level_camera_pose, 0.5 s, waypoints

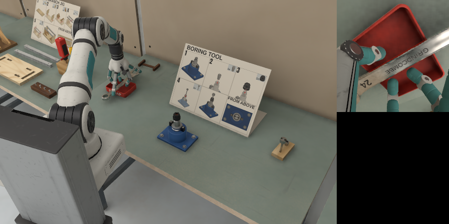R -287 1004 1438, 0 100 0, -85 0 52, 44, tips 0 -30 147, 113 -36 129, 18 24 146, -18 24 146, -112 -37 130. Base. Camera 1864, -3 64 76, 100 5 0
R428751610500600500415500552044t500500500i500500500m500500500r500500500l500500500 B500500500

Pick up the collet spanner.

R428751610500600500415500552027t500510500m494491500r506492500
